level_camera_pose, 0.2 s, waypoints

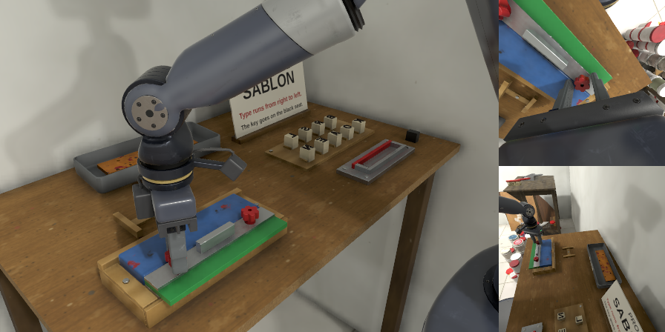R -104 384 463, 0 100 0, 31 0 -95, 36. Base. Camera 455, 0 47 88, 100 1 0
R474596366500600500531500405036 B500500500

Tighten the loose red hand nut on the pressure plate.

R474596366500600501574500433036
